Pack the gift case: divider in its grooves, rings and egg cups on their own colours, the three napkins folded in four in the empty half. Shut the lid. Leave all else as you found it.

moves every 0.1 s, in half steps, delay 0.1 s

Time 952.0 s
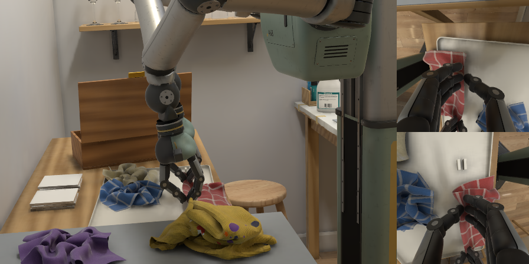C512 R488610634515599501599485505000t500494647i523510647m500511647r477510647e466493691 L488610593516599500401516495000t500510645i523490647m500494645r477490647e504494540

R477516499499500512500 L477514499499500512500
R478516501499500512500 L478516501499500512500
R479512500498500510500 L479516500498500510500
R482510501499500507500 L484512500499500507500
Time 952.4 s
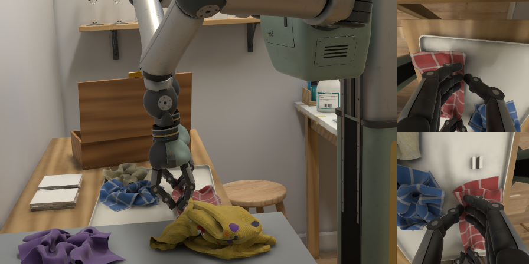C512 R483614633507600500600493505000t500494647i523510647m500511647r477510647e466495690 L482613593508600500400508495000t500510645i523490647m500494645r477490647e504497541

R489508501500500504500 L489506501501500506500
R496504500 L494502501
hold
R501498502
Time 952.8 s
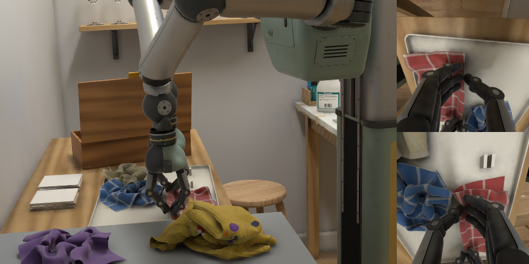C512 R479616633504600500600496505000t500494647i523510647m500511647r477510647e466496689 L479615593503600500400503495000t500510645i523490647m500494645r477490647e504498541

hold
hold
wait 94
R501500502501502502500 L498500501500502500500
R500504500 L494502501
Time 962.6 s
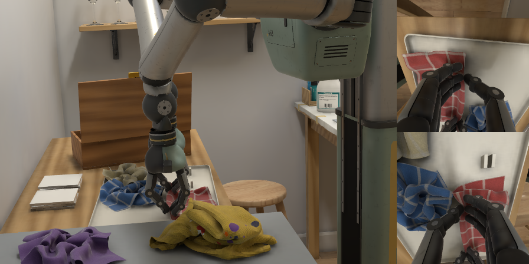C512 R479616633504600500600496505000t500494647i523510647m500511647r477510647e466496689 L479615593503600500400503495000t500510645i523490647m500494645r477490647e504498541

R499508498500504500500 L490506498498502501500
R497510499 L488508499499504503500
R496510502498504501500 L487508500
R498510501 L487508500501502502500
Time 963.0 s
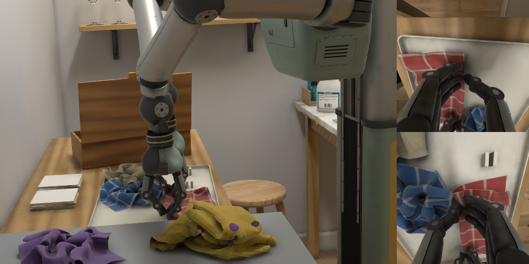C512 R479618633504600500600496503000t500494647i523510647m500511647r477510647e466498689 L476617593503600500400503497000t500510645i523490647m500494645r477490647e503499542

R500508500 L492510502
R500508500 L496510500
R500506500 L498506501e501520497
R501504502 L501504502498502501500e501518493
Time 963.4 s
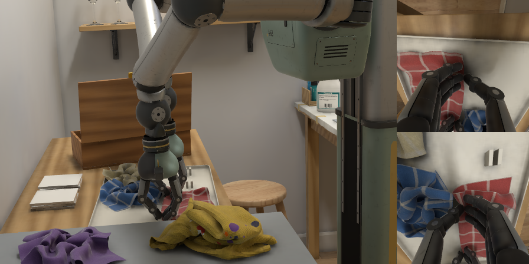C512 R478620633503600500600497501000t500494647i523510647m500511647r477510647e466499689 L474619593502600500400502498000t500510645i523490647m500494645r477490647e502500543

Rt500506498e499512503 Le500514500
Rt500507498
hold
L500500500
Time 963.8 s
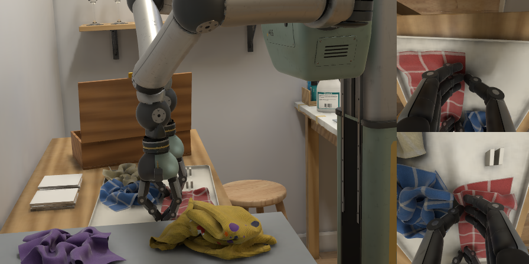C512 R478620633503600500600497501000t500494647i523510647m500511647r477510647e466500689 L474620593502600500400502499000t500510644i523491647m500494645r477491646e503503542

Rt500494500i500504499m500504499r500504499
Rt500495499
Ri500504499m500504499
Rt500494499i500505500m500506500r500506500
Rt500494499i500506501m500507501r500507501
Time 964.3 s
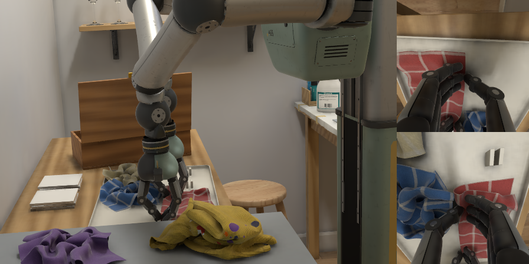C512 R478621633503600500600497501005t500492646i523513646m500515646r477513646e466501689 L474620593502600500400502499000t500510644i523491647m500494645r477491646e503503542

Rt500493500i500506501m500507501r500507501
Rt500489502i500507501r500506501
Rt500485503
Rt500483504
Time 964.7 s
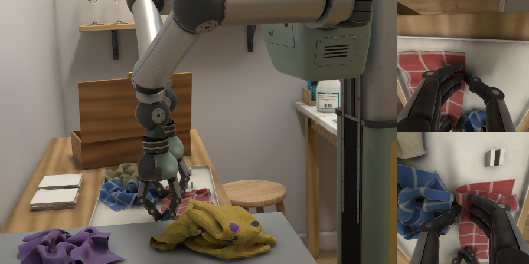C512 R478621633503600500600497501018t500486645i523519647m500522647r477520646e466501689 L474620593502600500400502499000t500510644i523491647m500494645r477491646e503503542

Rt500483503
Rt500487503
Rt500491503
Rt500498503
